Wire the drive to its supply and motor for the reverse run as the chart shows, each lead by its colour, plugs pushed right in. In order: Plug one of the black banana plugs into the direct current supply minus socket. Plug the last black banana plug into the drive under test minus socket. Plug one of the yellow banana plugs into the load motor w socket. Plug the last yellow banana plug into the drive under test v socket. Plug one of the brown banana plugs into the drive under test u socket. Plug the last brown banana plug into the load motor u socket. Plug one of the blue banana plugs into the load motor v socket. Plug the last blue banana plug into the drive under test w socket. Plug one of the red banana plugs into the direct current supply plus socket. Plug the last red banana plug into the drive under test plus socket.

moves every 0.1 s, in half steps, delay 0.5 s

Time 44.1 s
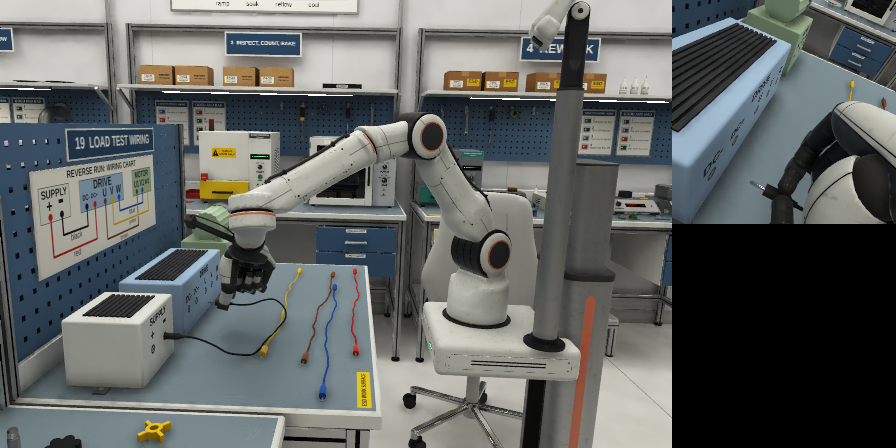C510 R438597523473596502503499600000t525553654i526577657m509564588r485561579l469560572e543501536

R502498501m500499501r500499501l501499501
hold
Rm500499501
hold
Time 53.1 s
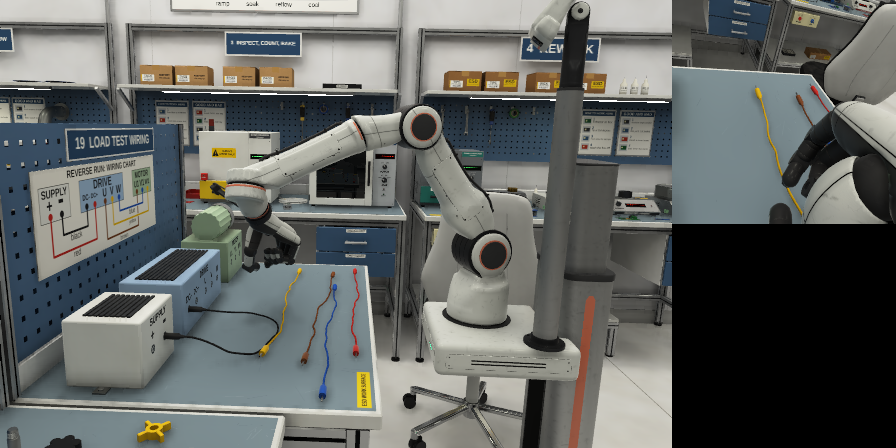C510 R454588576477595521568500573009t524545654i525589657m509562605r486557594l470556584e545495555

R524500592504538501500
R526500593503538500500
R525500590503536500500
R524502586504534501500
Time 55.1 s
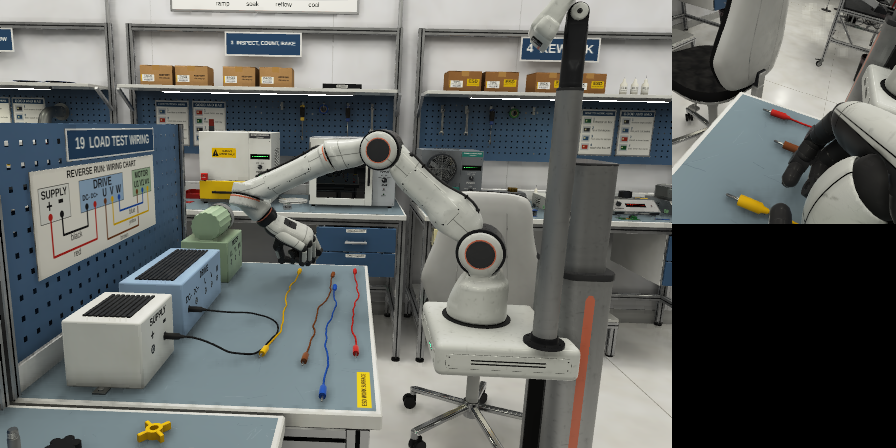C510 R471602637502593538600500495009t524545654i525589657m509562605r486557594l470556584e530510583

hold
R503500500
hold
R503508508
R502524523
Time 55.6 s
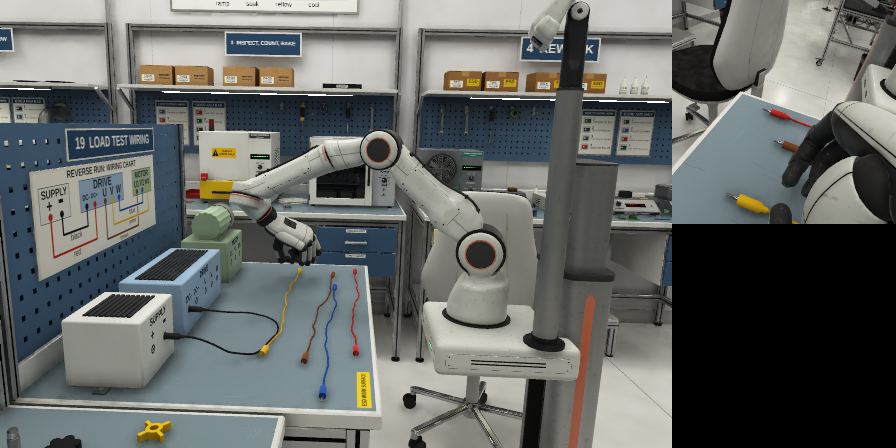C510 R471602637502593537600500495009t524545654i525589657m509562605r486557594l470556584e530510582

R501538533
R501540533
R502532523
R502524510
R502512501
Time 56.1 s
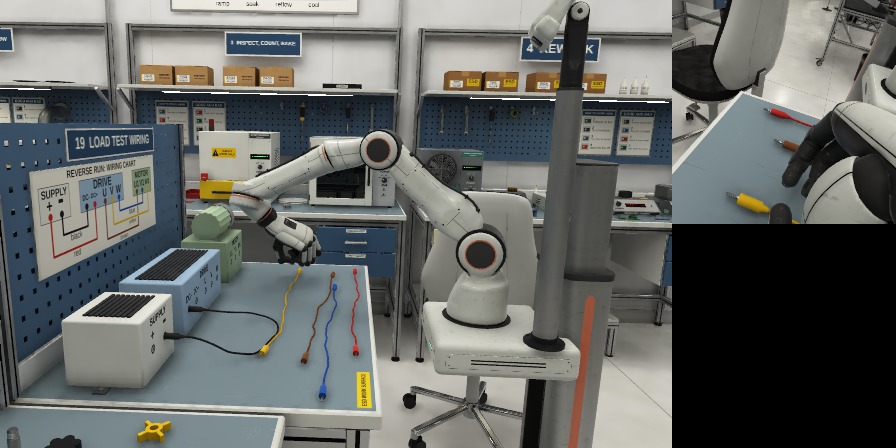C510 R471604638502593537600500495009t524545654i525589657m509562605r486557594l470556584e529511584

R504506498
Rt500500501
Ri500499500
R503506500t500503500i500497499m500500497r500500497l500500498
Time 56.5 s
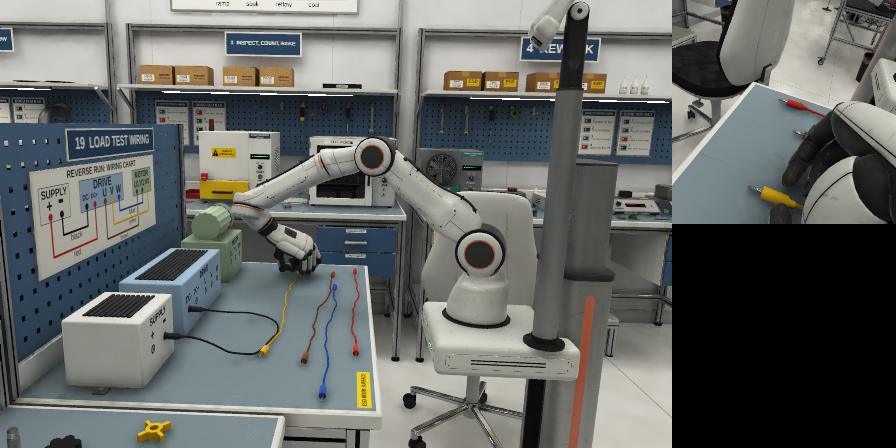C510 R471612644503593537600499495009t524545654i525589657m509562605r486557594l470556584e526515586

Rt501509497i502491496m500499495r500500496l500500496
Rt501517493i503484492r500500496
Rt502522491i504480490m500500495r500500496l501501496
Rm500500495r500500496l501501496
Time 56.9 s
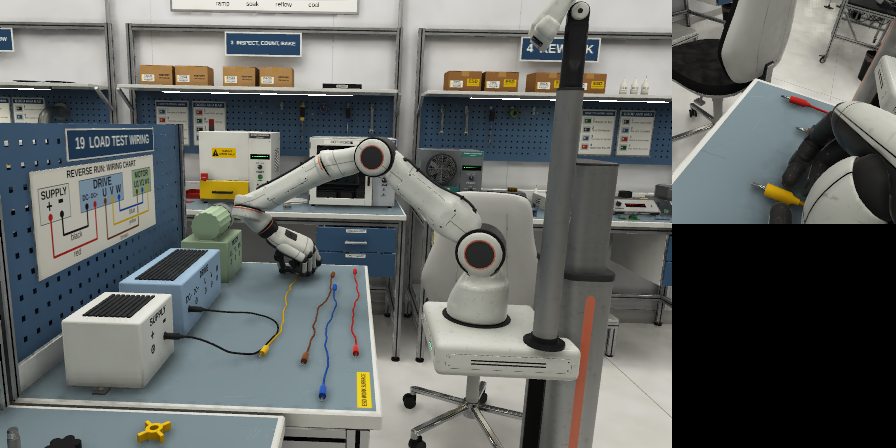C510 R471613644501593538600500495008t525545654i525588656m509562605r486557594l470556584e527514586

R504496498i503484492r500500496
R503490500t502518492i503482491m500500496r500501496l501501497
R503482500t502519491i502481490m500500496r500501496l500501497
R503474500t502516493i503484492m500500496r500501496l500501497
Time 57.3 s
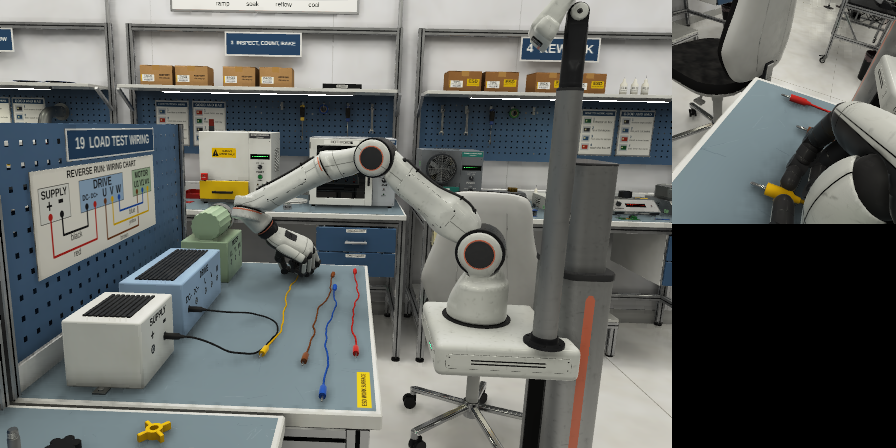C510 R471613644502593537600500495000t526553651i527580653m509561600r486557589l470556580e526515586

R501458498t502513494i503487494m500501496r499501496l500501497
R500434500500498500500t500508496i499491495m500501496r499501496l500501497
R497424500500492500500t501510494i497490494m500502498r499502498l500501498
R493430502500480500500t502512493i500488493m500502498r500502499l500501499
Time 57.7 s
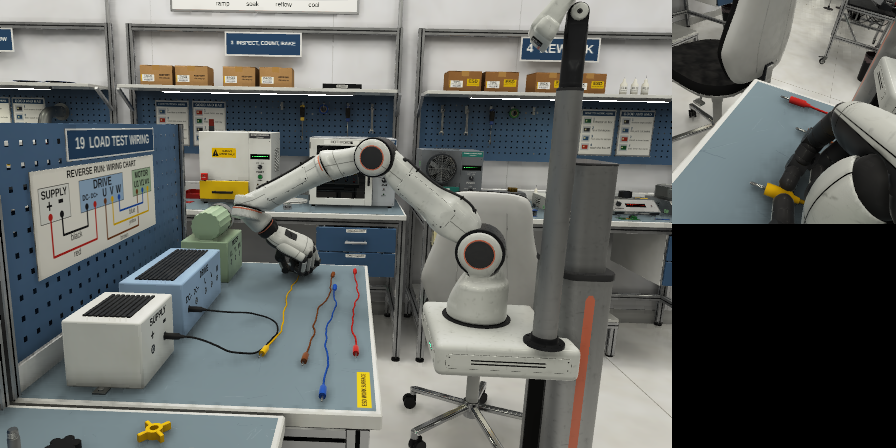C510 R471611644502593537600500495000t525554653i526580655m509561594r486558584l470557576e527514586

R489450504498472499500t503515492i503486492r500502499
R486472507498466499500t503518491i503484491m500501500r500502499
R485492505498464499500t503520489i503482489
R485496505500464500500t504521488i504481488
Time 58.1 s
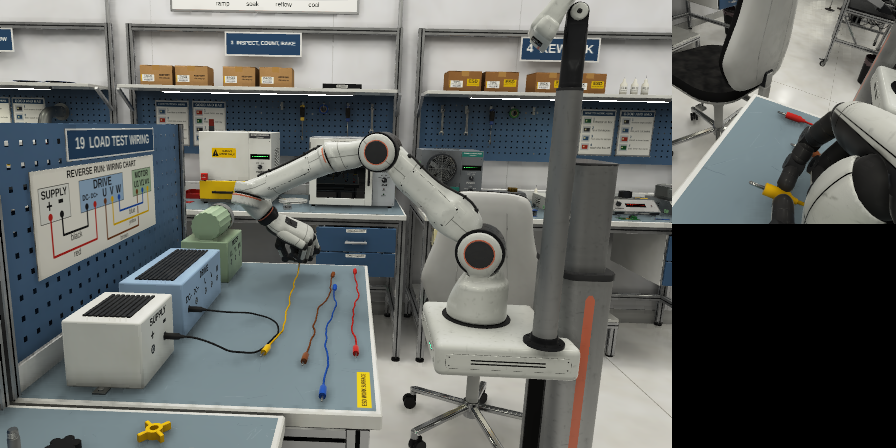C510 R471599644500593537600500498000t525554653i526580655m509562589r486559580l469559572e531510585

R485498505500464500500t503523488i504479488
R486498507500464500500t503522488i502478487
R486498507498464499500
R485496505498464499500
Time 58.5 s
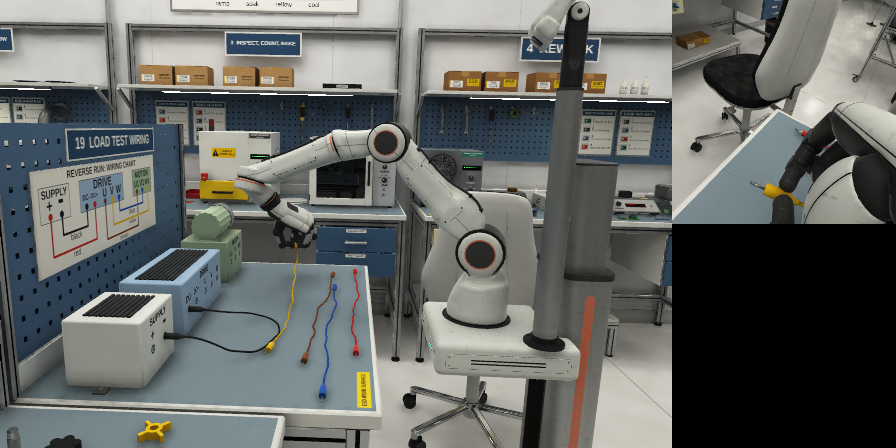C510 R467592645492593535597500523000t525554654i526580655m509564589r486561579l469560572e535504582

R485496505499464502500
R485498505499462502500
R486498507498462499500
R485496508498464499500
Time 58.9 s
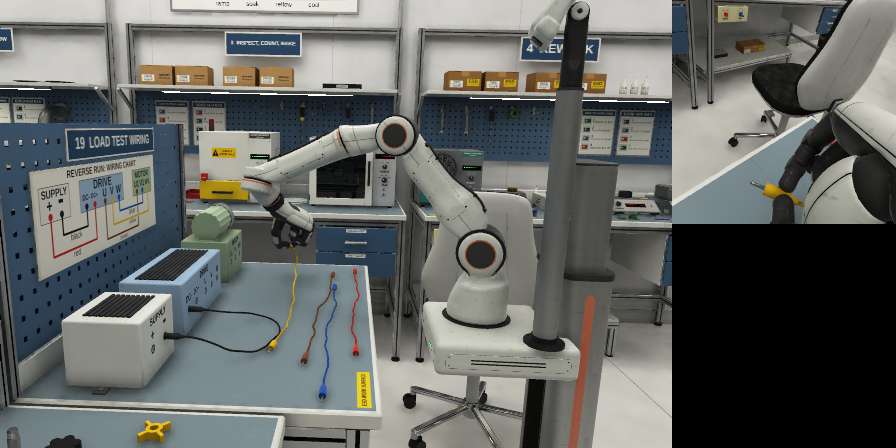C510 R463592647484594530587499549000t525554654i526579656m509564589r486561579l469560572e540499579

R485496508499464502500
R485498508499464502500
R485498508500464500500
R484498507500464500500
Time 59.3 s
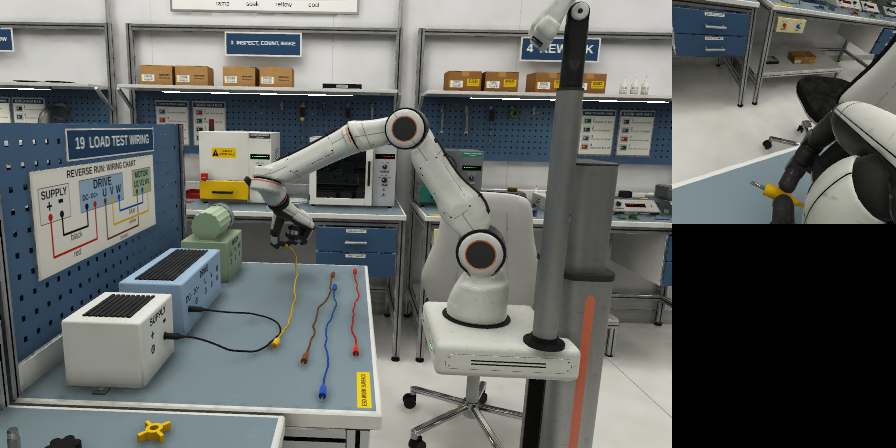C510 R458592648477594524570499572000t525554654i526579656m509564589r486561579l469560572e546495578

R485496508500464500500
R486496507498466499500
R486498507498470499500
R486498507499474502500
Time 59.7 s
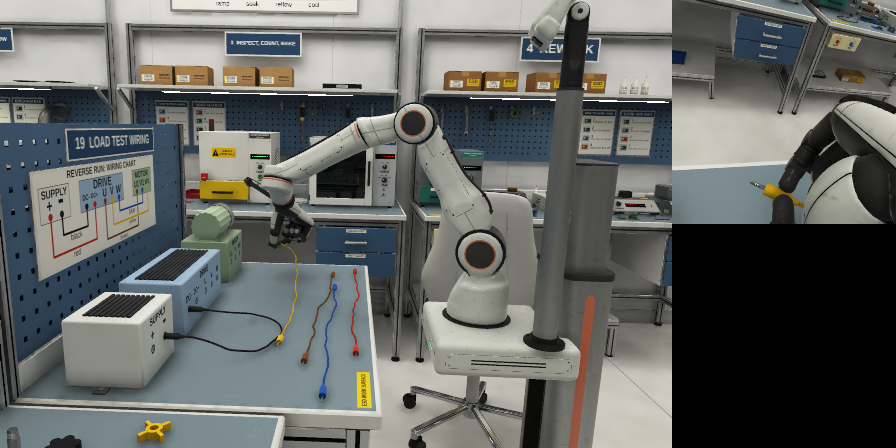C510 R454592649472595516547500588000t525554654i526579656m509564589r486561579l469560572e551492578

R485504505499478502500
R483508504500480500500
R480514504500484500500
R478518505502488501500
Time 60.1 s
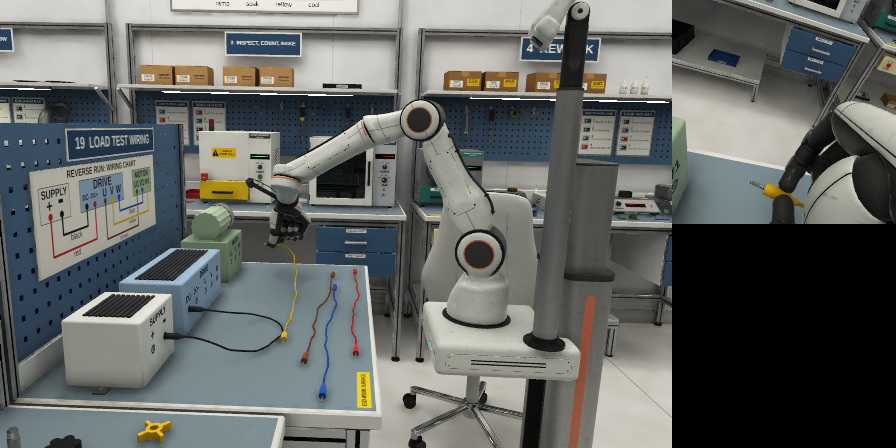C510 R450592650470595508523499597000t525554654i526579656m509564589r486561579l469560572e555491578

R476520503500490503500
R477518502
R483516501500498500500
R486514498t505521488i504480487
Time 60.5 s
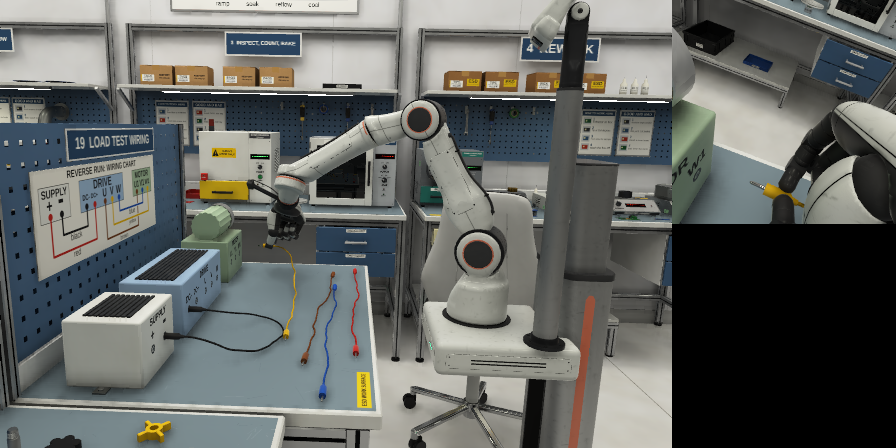C510 R446594651470595502507500600000t525554654i526579656m509564589r486561579l469560572e554491580

R490510499t504517491i503484490m500500499r499501499l500501499
Rt503513494i502488493m500501497r499502498
R503500500t503510495i502491495m500501498r499501499
Rm499500500
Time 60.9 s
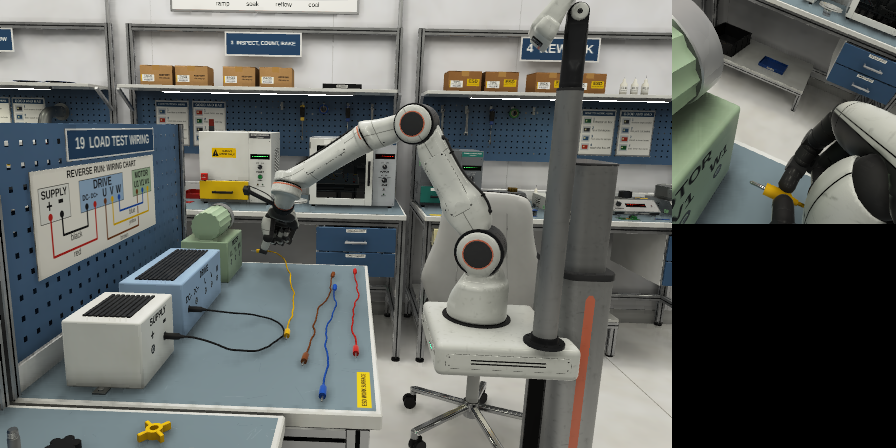C510 R441598652470595501503500600000t525554654i526579656m509564589r486561579l469560572e550494582

Rm500499502l501499501
hold
hold
R489496501r500500501
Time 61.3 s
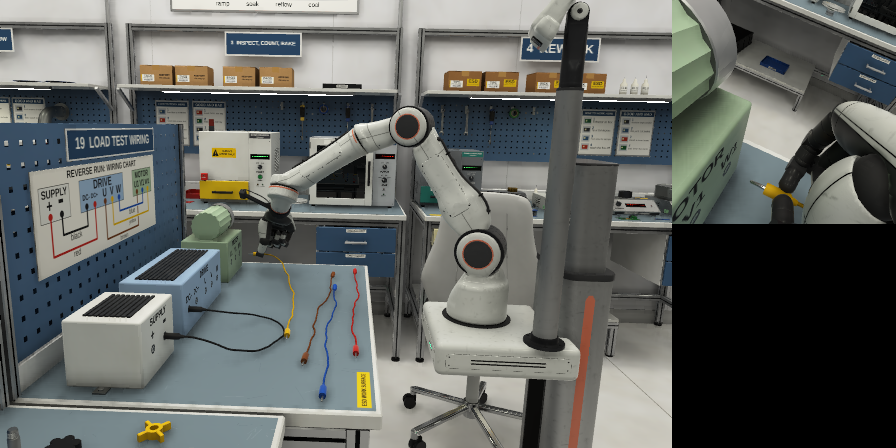C510 R439600652470595501502500600000t525554654i526579656m509565587r485562578l468561571e548495582

R475496502500498500500
R469496502
R473496503501498498500t503513494i502488494
R480496502t502512494i501490494
R490496499t502511495
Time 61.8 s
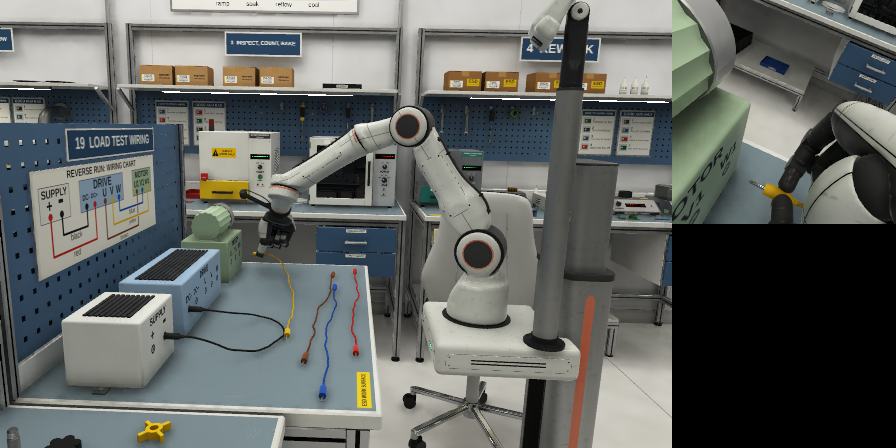C510 R439600652470595501503500600000t526554654i527579656m509564588r485562578l468560571e548495582

R496498499t502510495i501491495
R494498500i502491495
Rt503512494i502490494
R500498500t503511495i502490495
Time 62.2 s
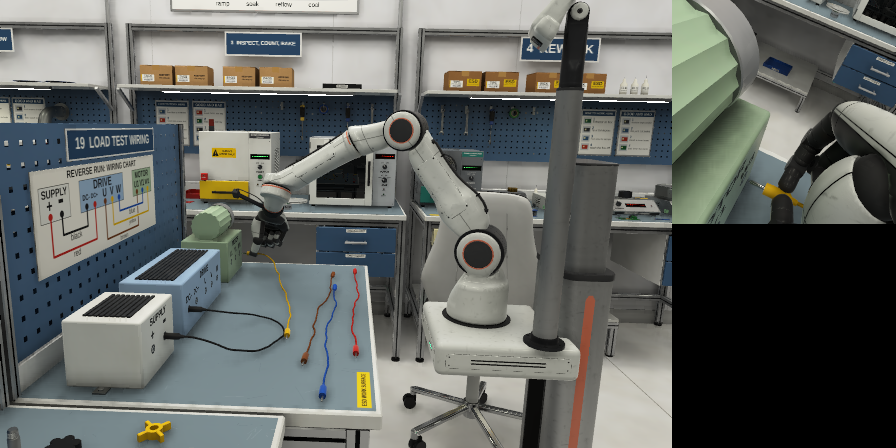C510 R432600653471596501501499600000t526554654i527579656m509564588r485562579l468560572e543498584

Rt503512494i502490494
Rt503514493i502487493
Rt503518491i503484491
R498498499t504520489i504482489
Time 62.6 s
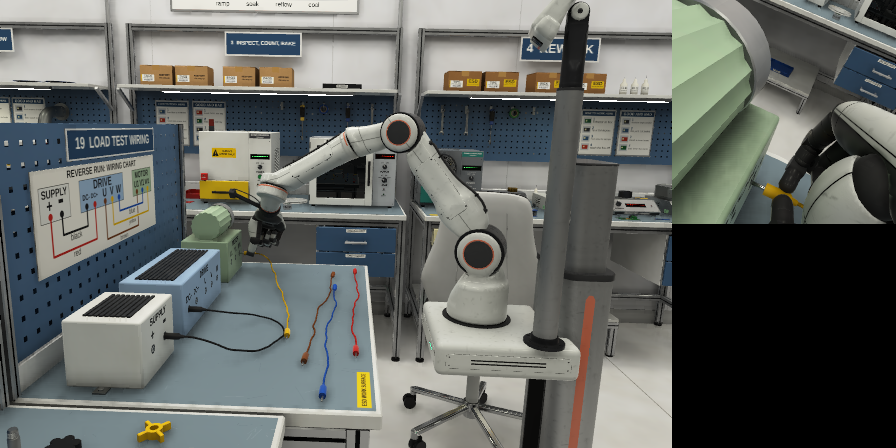C510 R431600653470596501501499600000t525554654i526579656m509564588r485562579l468560572e543499584

R494498498t504522488i504480488
R490498499t505523487i505479487
R490498499
R491498498
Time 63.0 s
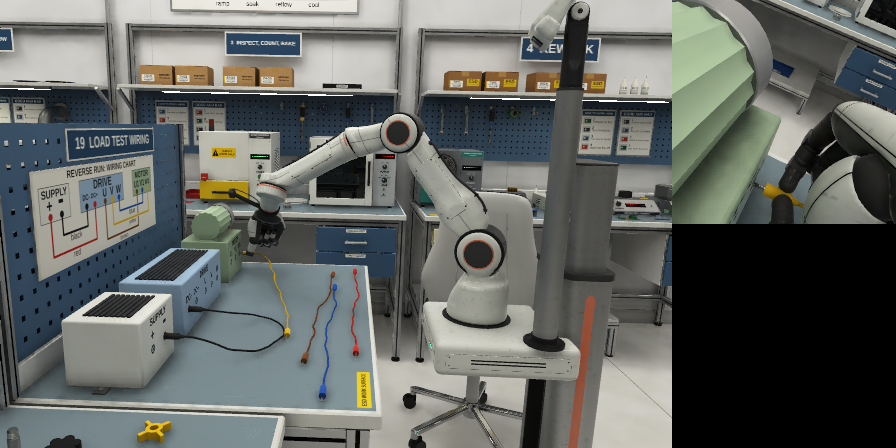C510 R431599652470596501501499600000t525554654i526579656m509564588r485562579l468560572e543499584

R496498499
R494498500
R493498499
R491498498
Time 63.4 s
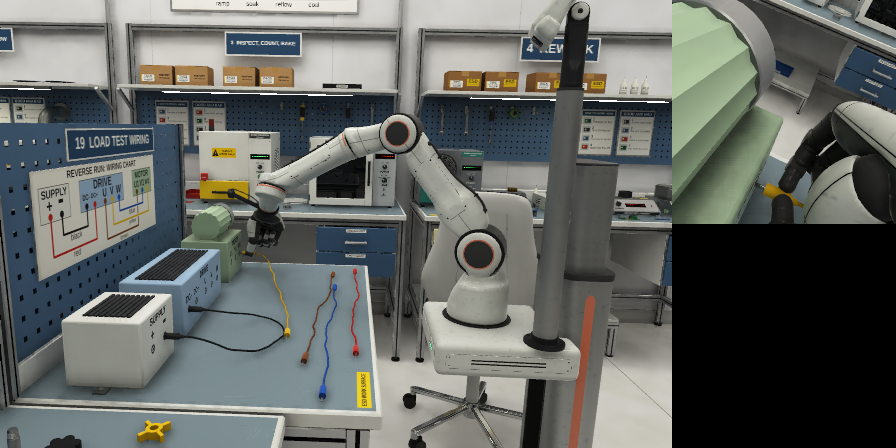C510 R429599652470595501501499600000t525554654i526579656m509564588r485562579l468560572e542500584

hold
R491496498
R489496498
R487498497
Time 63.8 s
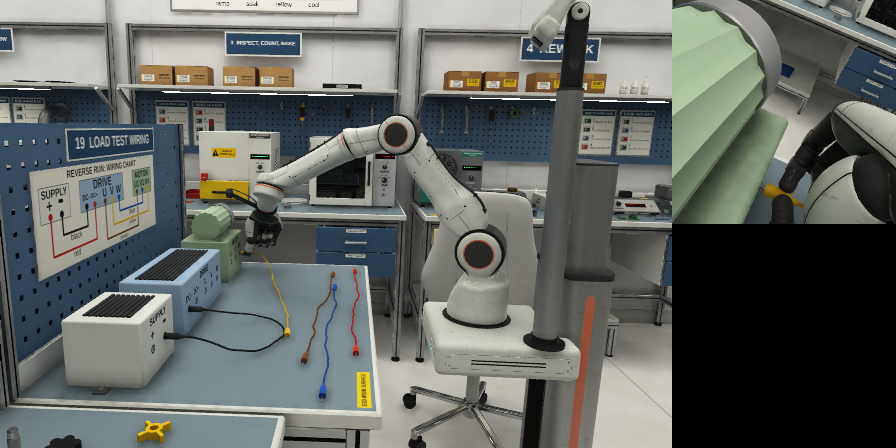C510 R429600652470596501501499600000t525554654i526579656m509564588r485562579l468560572e541500584

R487498497
R489498498
R490498499
R489498498
